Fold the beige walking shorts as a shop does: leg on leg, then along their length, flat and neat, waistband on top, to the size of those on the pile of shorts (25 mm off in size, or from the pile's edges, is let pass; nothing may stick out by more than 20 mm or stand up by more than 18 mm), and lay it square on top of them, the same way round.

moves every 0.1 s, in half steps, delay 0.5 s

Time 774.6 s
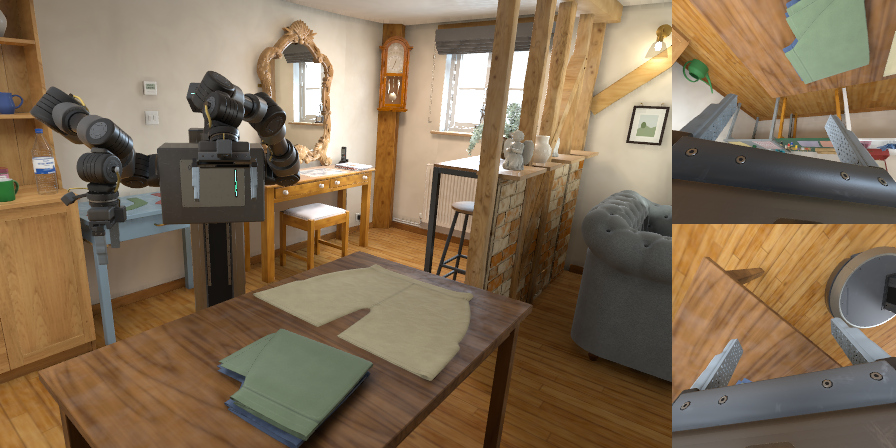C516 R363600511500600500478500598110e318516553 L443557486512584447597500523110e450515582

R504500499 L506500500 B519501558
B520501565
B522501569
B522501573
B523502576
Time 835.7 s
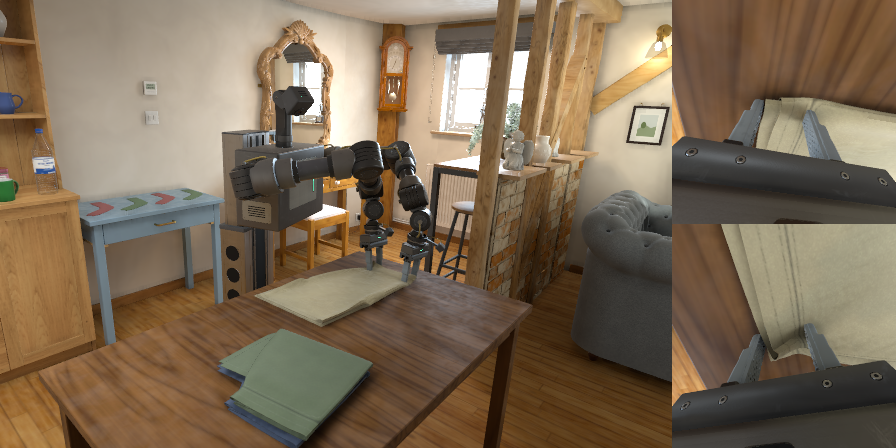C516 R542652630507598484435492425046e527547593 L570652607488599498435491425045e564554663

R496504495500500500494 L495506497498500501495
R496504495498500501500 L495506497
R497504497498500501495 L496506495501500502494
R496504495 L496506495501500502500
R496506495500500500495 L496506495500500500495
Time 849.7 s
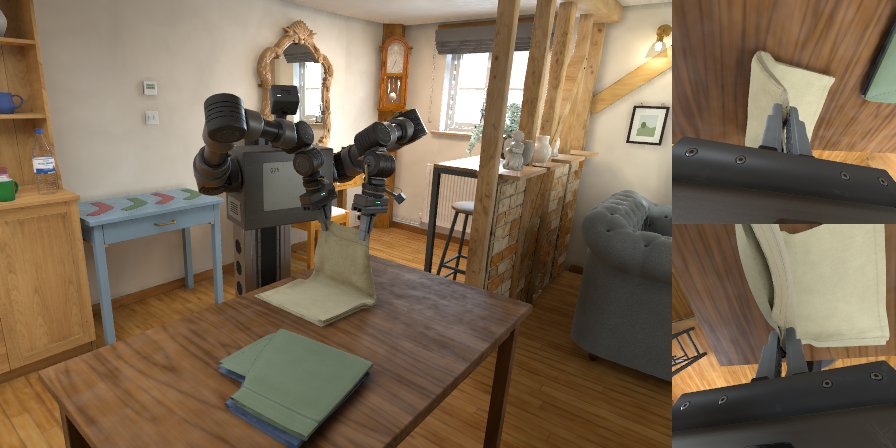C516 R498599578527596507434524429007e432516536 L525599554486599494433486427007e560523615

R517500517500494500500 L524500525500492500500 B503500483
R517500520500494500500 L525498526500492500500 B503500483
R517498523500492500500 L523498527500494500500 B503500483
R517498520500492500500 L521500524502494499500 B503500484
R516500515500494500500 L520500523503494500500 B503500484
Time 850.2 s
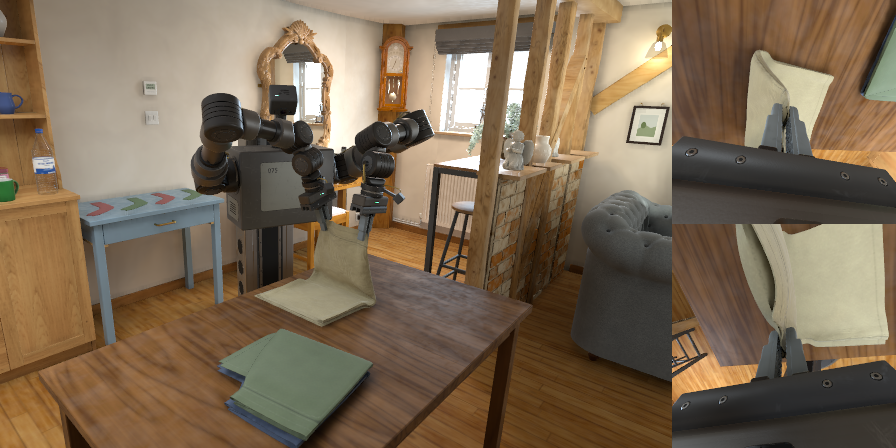C516 R498599578528596507434524429007e430516538 L524599553486599494432486428007e565523611

R514500517500494500500 L520498523500494500500 B503500485
R514500517502494499500 L522498523500494500500 B502500486
R516498518502494499500 L521500521500494500500 B502500488
R514498517500494500500 L518500521500494500500 B502500488
R512500514500494500500 L516500518500494500500 B502500490
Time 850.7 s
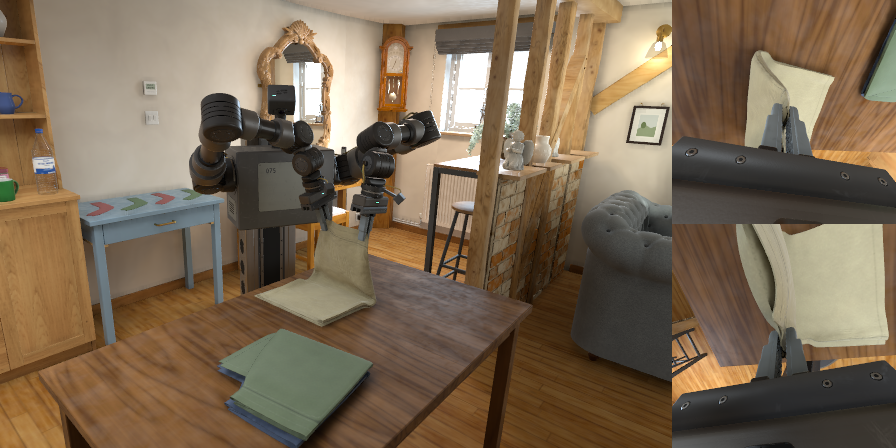C516 R498599578528596507434524429007e429516540 L524599553486599494432486428007e570523607

R511500509500496500500 L516500515 B502500491
R509500511500496500500 L515498514500496500500 B502500492
R508500509500496500500 L513498512500496500500 B501500493
R508500509500496500500 L510498512 B501500495
R507498508 L509500511500498500500 B501500497
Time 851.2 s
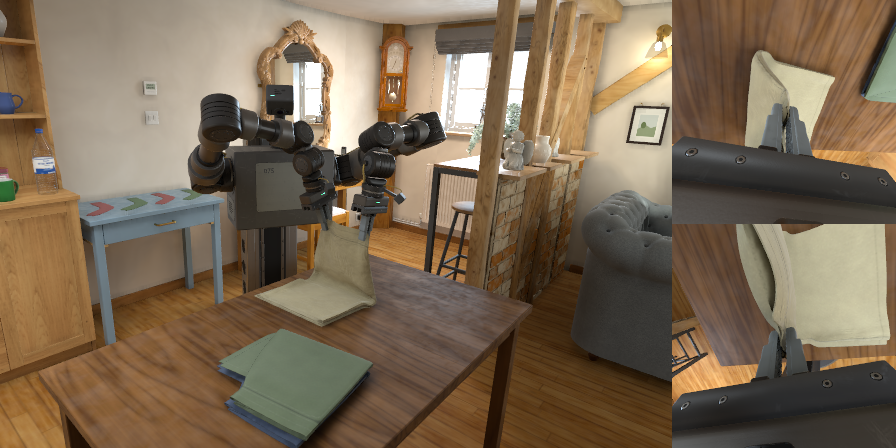C516 R498599578528596507434524429007e428516542 L525599554486599494433486427007e574524605

R507498505500498500500 L508500506500498500500
R505500503 L507500505500498500500
hold
R501500502 L503498503
R500498500502498499500
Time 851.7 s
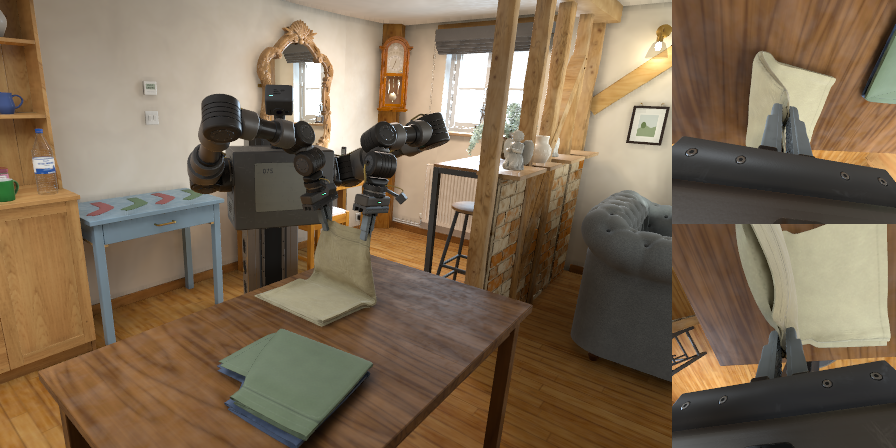C516 R499599579527596507435524428007e428516543 L526599554485599494433486427007e577525604

hold
R500500500500500500500
hold
hold
hold
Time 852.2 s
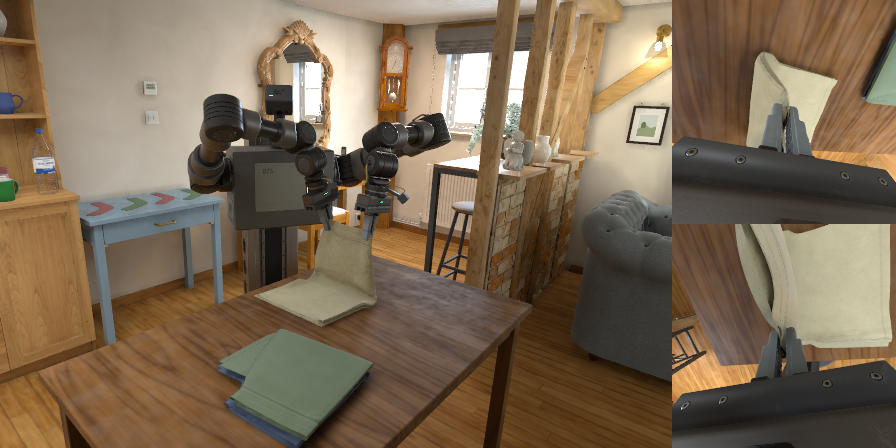C516 R500599579527596507435524428007e429516543 L527599555485599494434486426007e578525605

hold
hold
hold
hold
hold
hold
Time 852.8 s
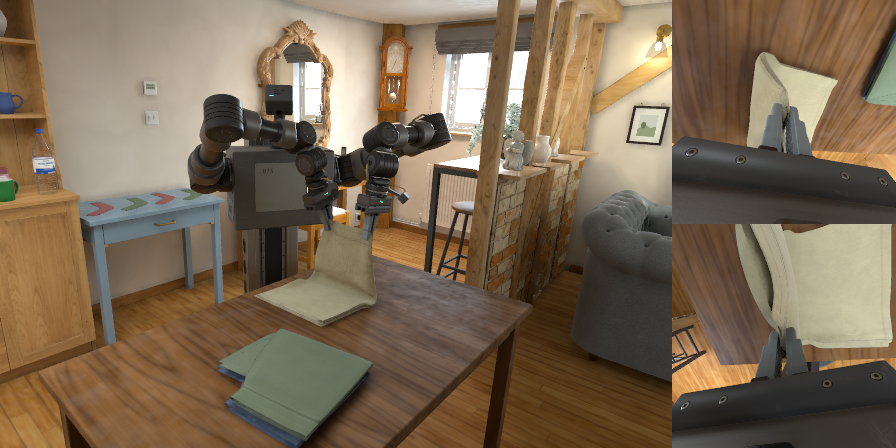C516 R500599579527596508436524427007e429516543 L527599555485599494434486426007e578525605

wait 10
R496502495502498499500 L496502495500498500500
R491504489 L491504489502498499500e485490492
R485506486503498497500 L487506485502498499500e478486487
R483508483503500497500 L483508483e477488485
R480510480505500496500 L480510480502500499500e473496478
R480514477505500496500 L480514477503500497500
R478516474505500496500 L479516473
R475520471505500496500 L475520471503500497500
R472524471506500495500 L472522471
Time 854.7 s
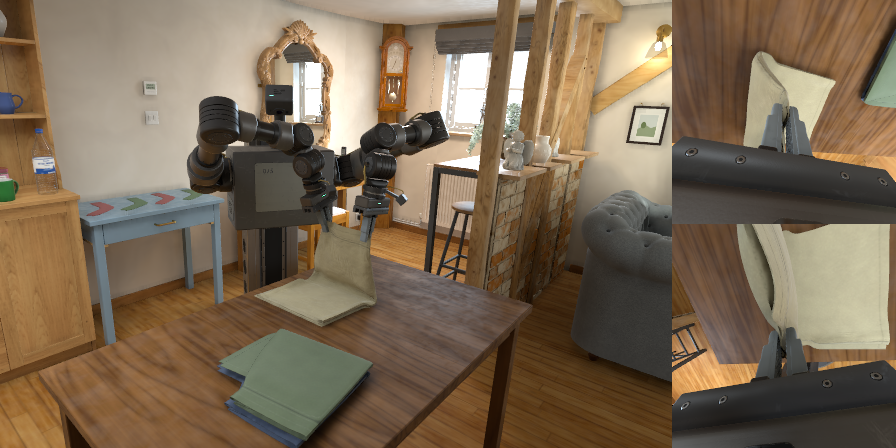C516 R499600577528596509437526427007e427518541 L526600554486599495435487425007e576523604

R471526469506500495500 L471526469503500497500
R471530467506500495500 L471530467502500496500
R470534465506500495500 L470534465502500496500
R469538464506500495500 L470538465503500497500
R470540465506500495500 L470540465503500497500
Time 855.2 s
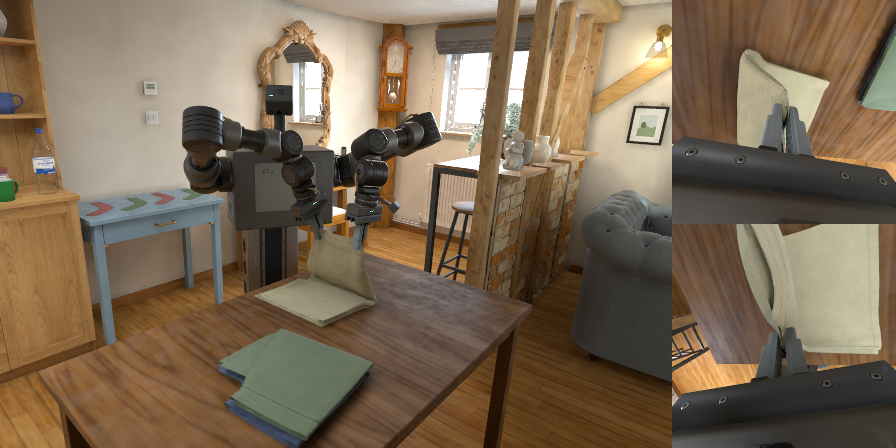C516 R493605570532594513438531428007e418523535 L520605547488599497435490425007e568524596

R470542465506500495500 L471544467503500497500
R470546465508500493500 L471546467502500496500
R471548467508500493500e449546486 L471548467503500495500
R470550468506500495500 L471550467
R471550469505500493500 L473552468503500497500
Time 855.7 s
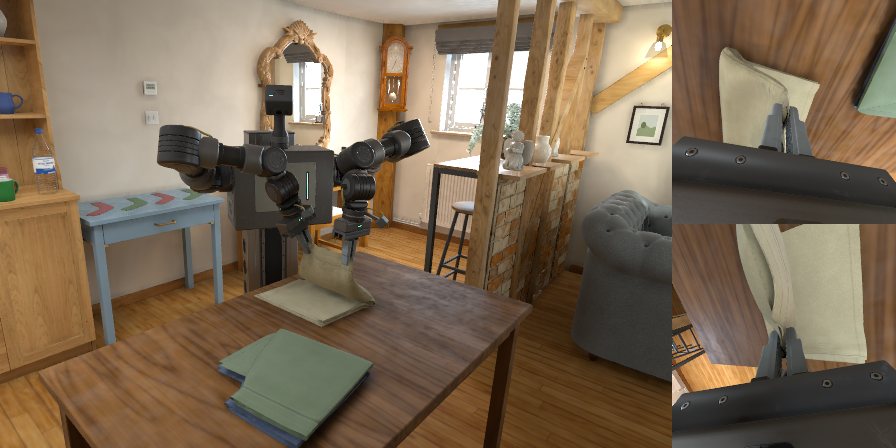C516 R485613561536591518439538430007e405534527 L512613538490600500435494425007e558529586

R475550471506502495500 L475552471503500497500
R477550473506500495500 L477548473503500497500
R478548474505500496500 L477548473
R479546476505500496500 L479546476500500497500
R480542480505500496500 L482542479502500496500
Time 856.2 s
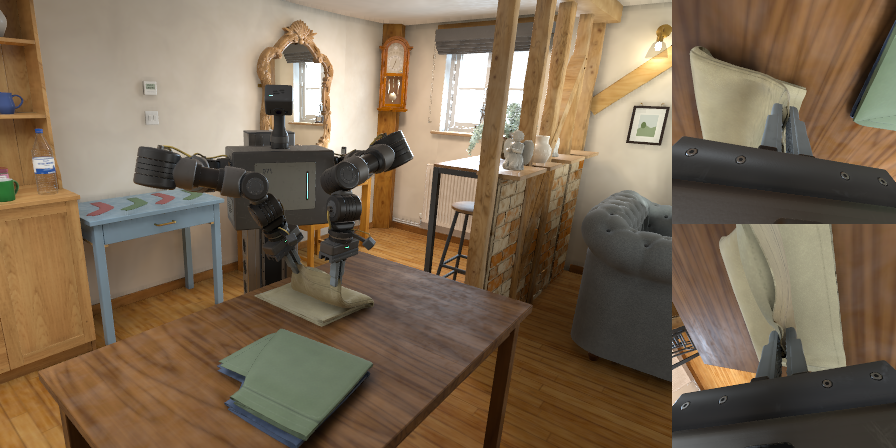C516 R477626553541588523442545432007e392546523 L504626529494600503434498424007e544538577

R484538482 L486538483
R487534485503500497500 L487534485502500499500
R490530488503500497500 L488528486
R491522492 L491522489
R493512495 L493514495
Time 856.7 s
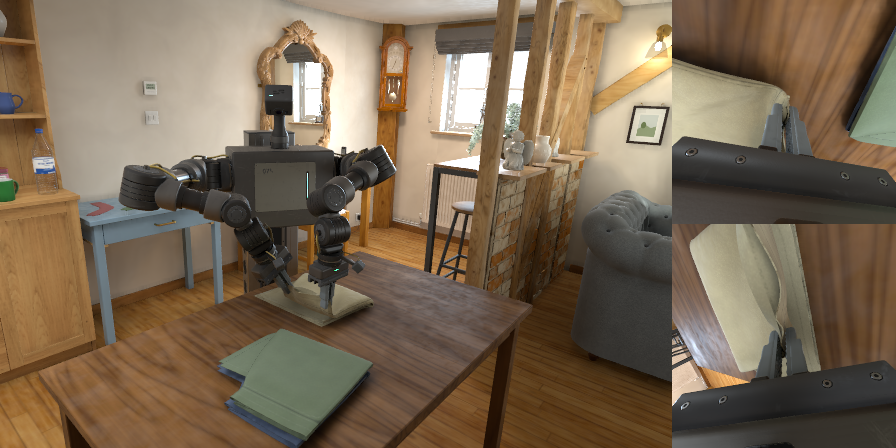C516 R472639546544585527443550435007e383559522 L499639522496600505435501424007e531548571

L499504498
hold
hold
hold
R500500500
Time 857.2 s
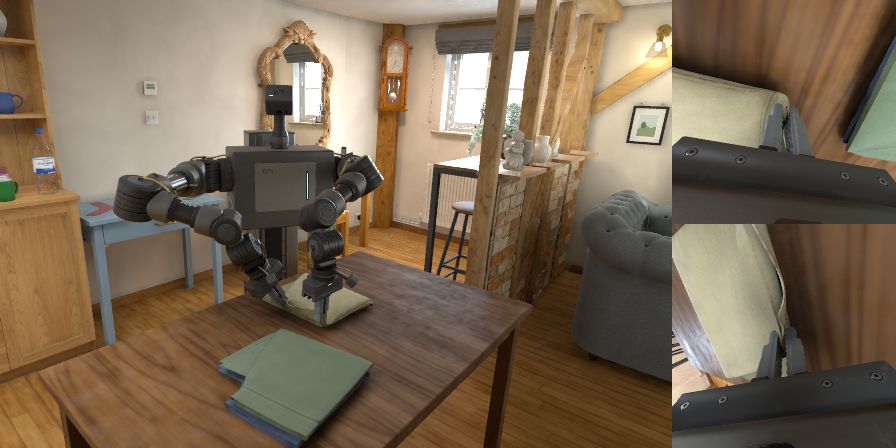C516 R468646543546584529444553436007e378566522 L496646519497600507434503424007e522555569

hold
R500500500502500499507 L500500500502500499507
hold
R500500500502502499515 L500500500502500499515
hold
R501498502500500500519 L500498500500500500504
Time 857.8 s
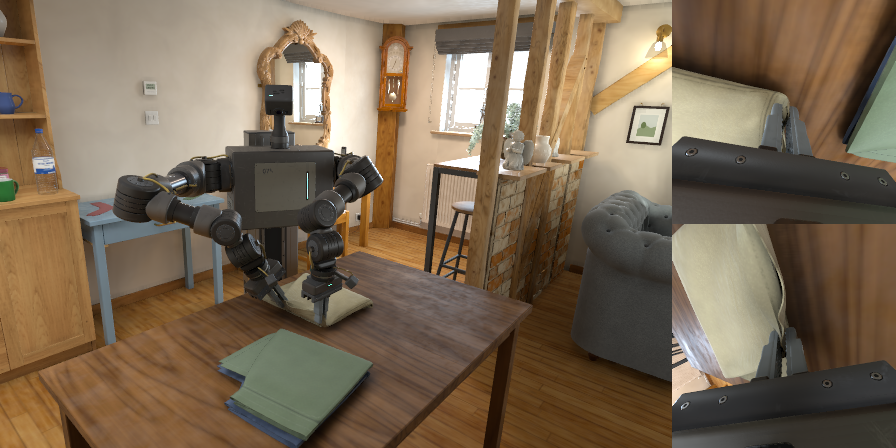C516 R468646542546584529444553436007e378566522 L495646519497600506434503424007e522556569

R500496500
R499496498 L497498497
R495498494 L495498494498500501500
R491500489 L489498491495500504500
R486500483498500501500 L487500485494500505500
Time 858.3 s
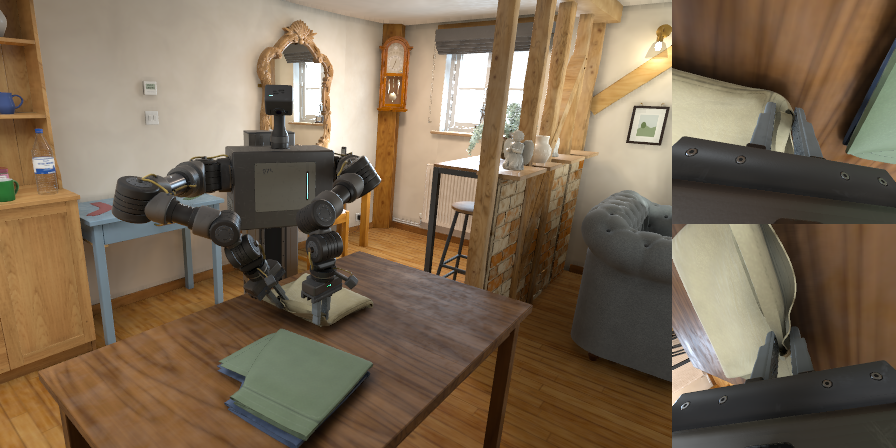C516 R468646542547583530444554437022e377566522 L496646519497600508435504424026e520556569

R482498479497500503500 L483500480491500508503
R480498477495500504500e491484502 L480498477489500509500
R480496477495500504500e491484502 L480494477489500509500
R482490479495500504500e491478502 L482490479489500509500
R480482480492500507506e491476502 L482482479489500509503
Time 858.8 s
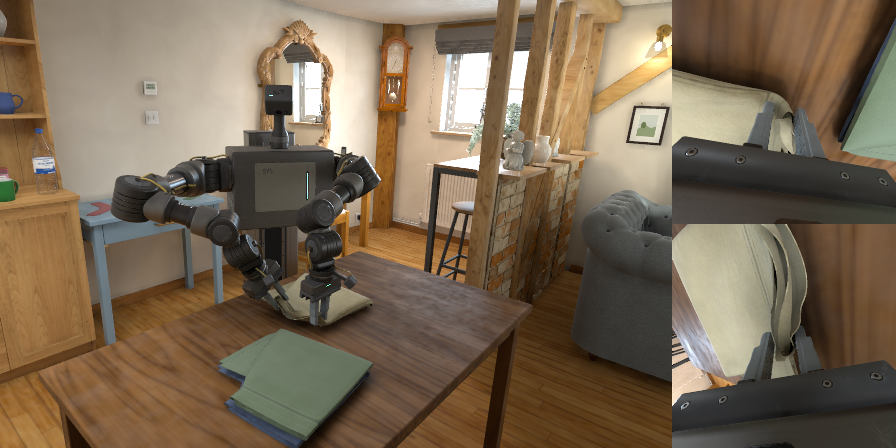C516 R467646541546583530445554436026e376566522 L494646517496600505435501424026e520556569

R486470483489500509500e498464501 L486470483489500509500
R491460489486500512514 L490460488491500508508
R495450494482500516500 L495448494494500505500
R500444500479500518510 L500442500495500504510
R504440505479500518500 L503440503
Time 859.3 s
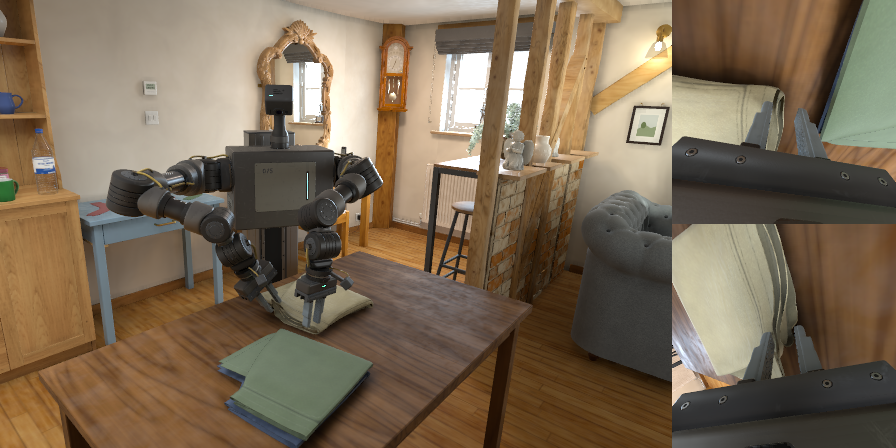C516 R462644535544586526443549434026e374562523 L489645511488599497435490425032e522557569

R505442506480500520500 L505444506
R504462505488500513500 L505464506
hold
hold
R499502498500500500500
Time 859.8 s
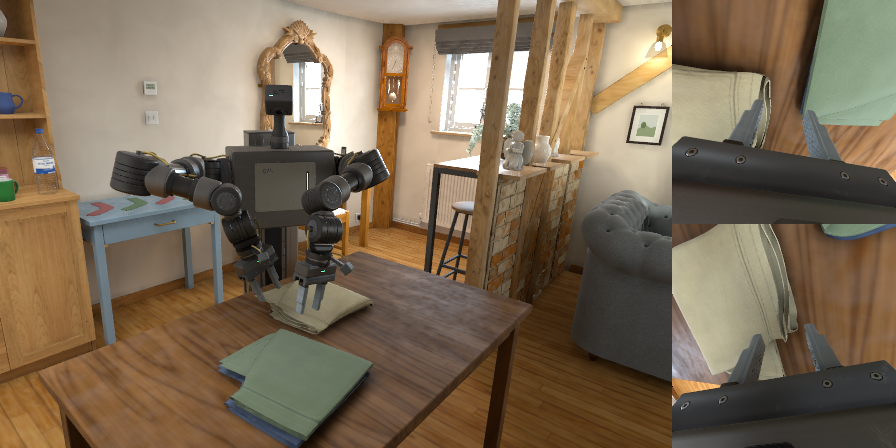C516 R460633533533594513438532428050e377550524 L487633509483598491436482426050e527550570

hold
L501498502
hold
hold
R501500502
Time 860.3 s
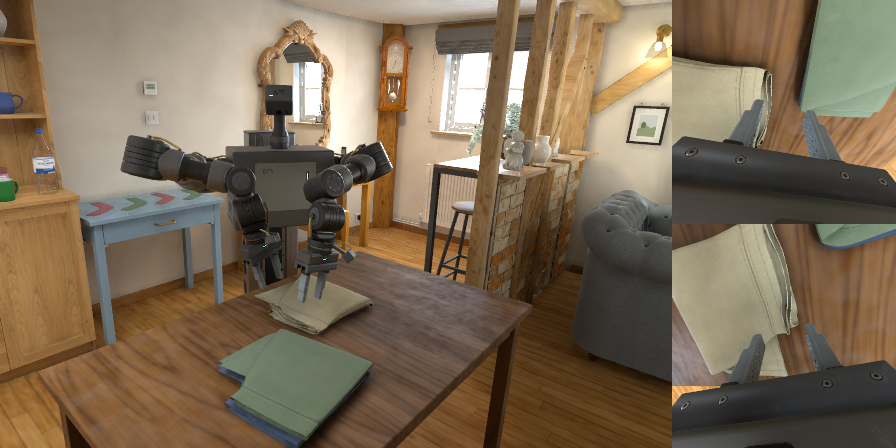C516 R461626534526596506436522426050e384541525 L488627510483598491436482426050e529545571

hold
hold
hold
hold
B500500501
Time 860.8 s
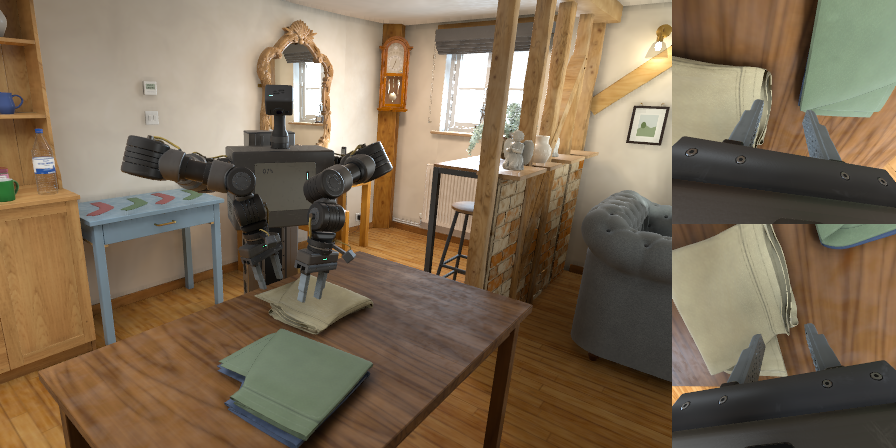C516 R461626534526596506436521426050e385541525 L488626510483598491436482426050e529545571

B500500508
B500500522
R503500500 L503500500 B500500539
L506500500 B500500553
R507500502 L507500502 B500500562
B500500569
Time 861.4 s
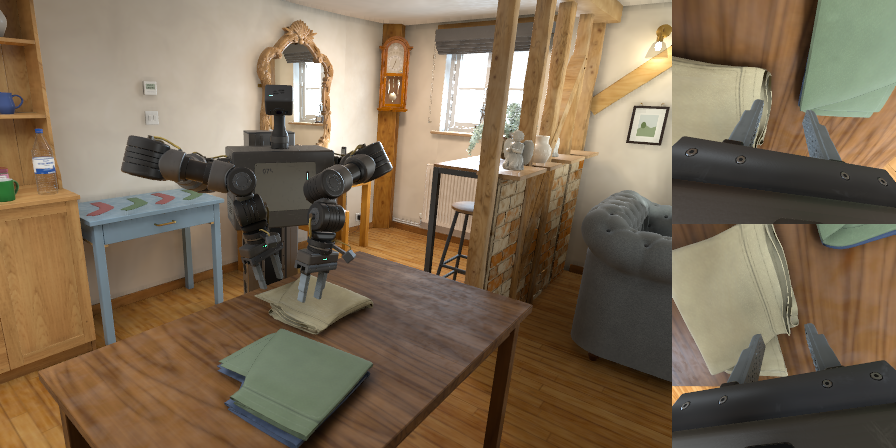C516 R461626534526596506436521426050e385541525 L488626510483598491436482426050e529545571

B500500571
B500500568
B500500562
B500500553
B500500541
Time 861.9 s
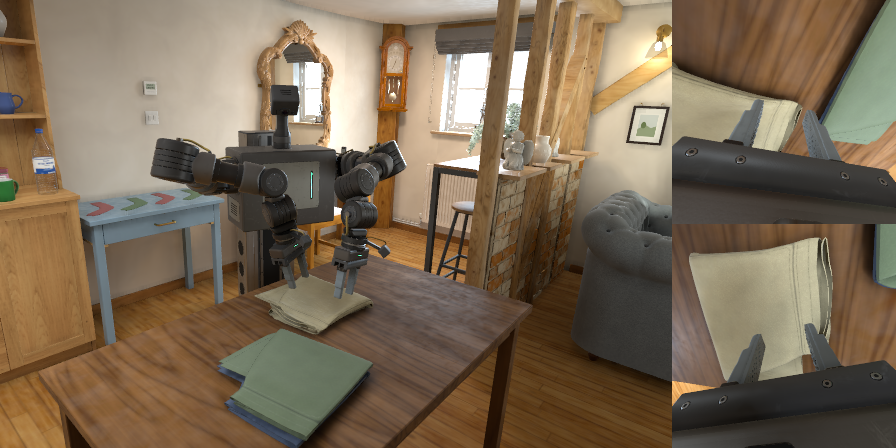C516 R483627538524596510450522416050e406541517 L514627519485598488450482415050e541545584

B500500526
R496500498 L496500498 B498500510
L495500497 B489500501
B475500499
B464500499
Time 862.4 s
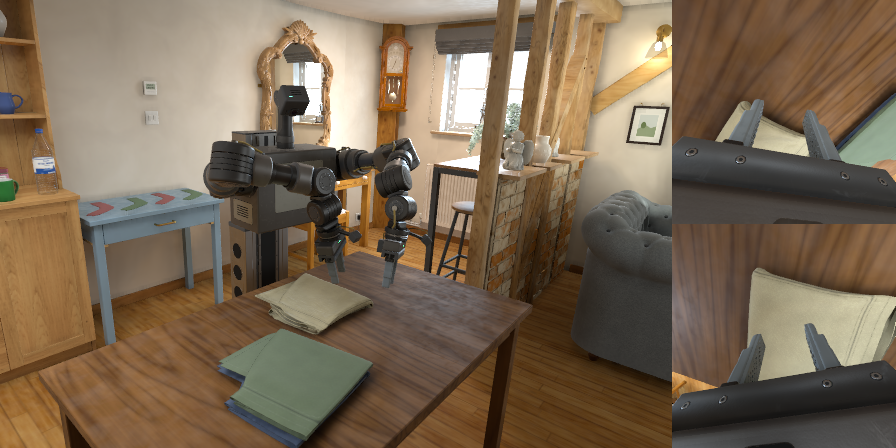C516 R508626548521597515469521407050e441541510 L542627537488598485469481407050e555545609

B465500500
B477500500
R505502496
hold
hold
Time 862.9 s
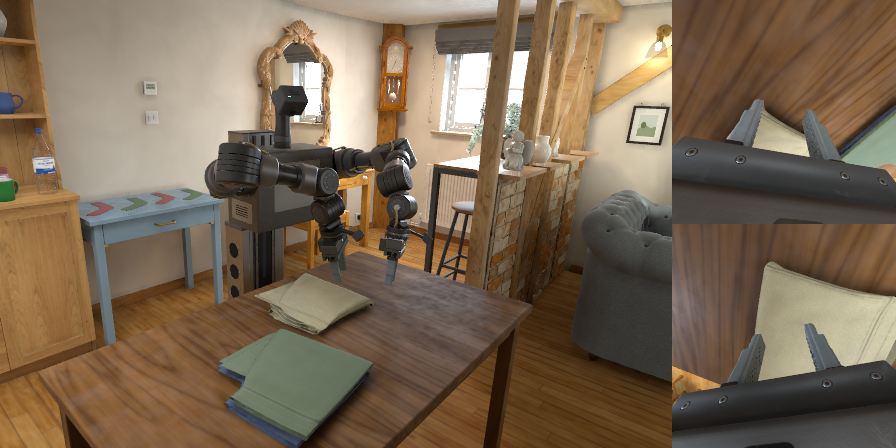C516 R508627555520596517474522406050e444541513 L542628545488598485474482405050e553546617

hold
hold
hold
hold
hold
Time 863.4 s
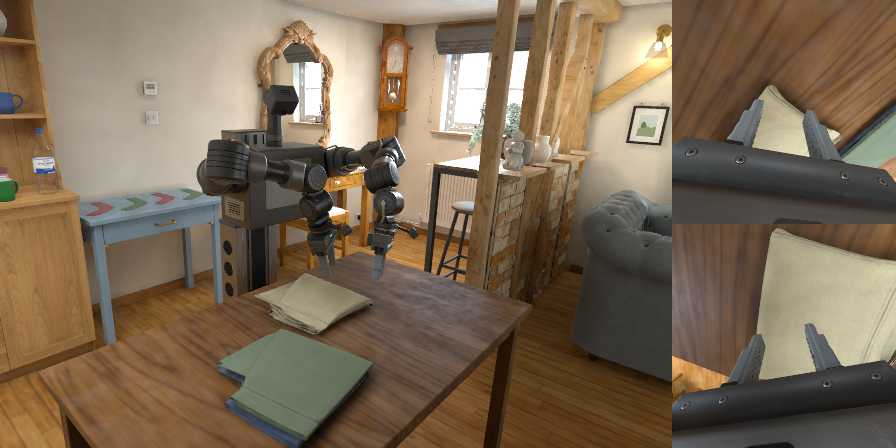C516 R502627561521596516473522406050e436541520 L536627551488598484474482405050e546545624

hold
hold
R493500511497504503500 L495498504500504500500
R490502519494508505500 L493502504499508498500
R488502526492510507500 L490504506500510497500
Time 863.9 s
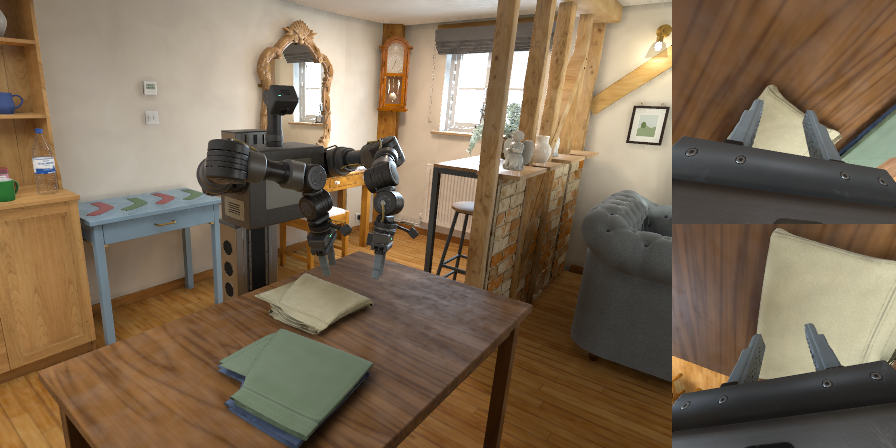C516 R501627561521596516474521406050e436541520 L536627551488598484474482405050e546545624

R486502530494512508500 L489502509500512497500
R482504534492514509500 L487502509500514497500
R482508537492514509503 L485506507499514498503
R480512538489514509500 L487510509499514498500
R480514538491516511500 L488514510500514497500
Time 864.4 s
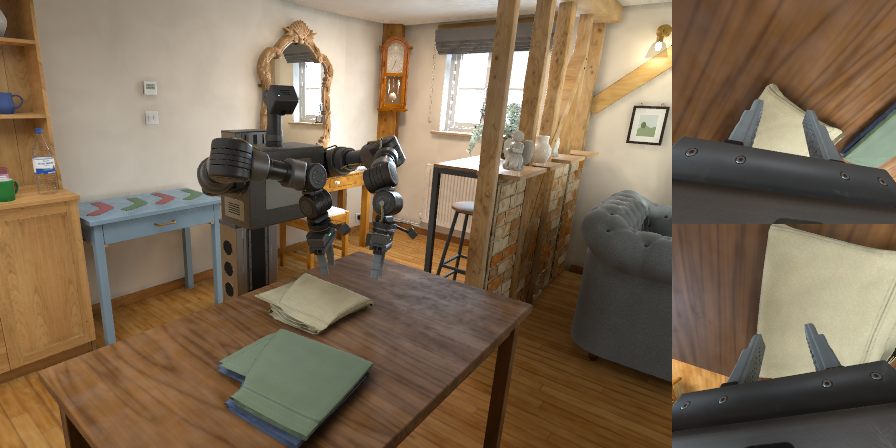C516 R500627564519597513470518406050e438540521 L535627552489598484470481406050e546545624

R480514541489516512500 L485516510500516497500
R478516542489516512500 L482518510500518497500
R477520541491516511500 L482518510500516497500
R478524542491516511500e561498550 L485522510500516497500
R480524538491516511500 L484524509500514497500
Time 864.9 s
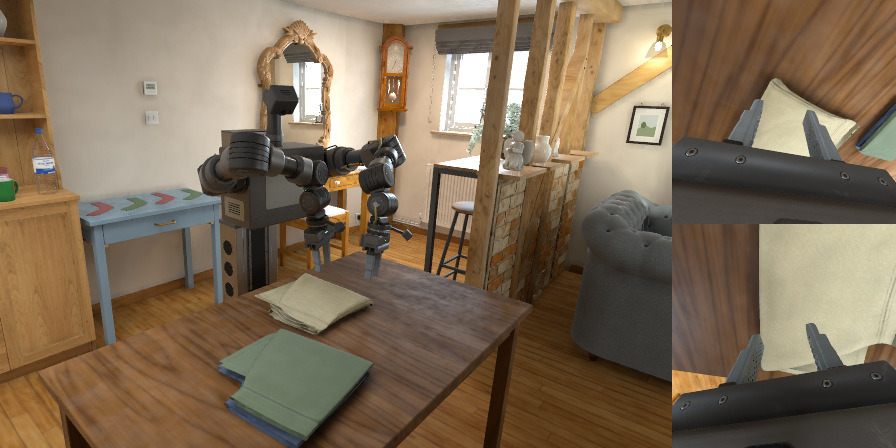C516 R495629573512599503457509410053e448537527 L531629554489598485459482411053e547545624

R482524537489514509500 L487524509499514498500
R480524535492512509500 L485524507499514498500
R482524534492512509500 L488524508499512498503
R485522529494512508500 L488522508500512497500
R488520523494510505500 L491520505500510497500
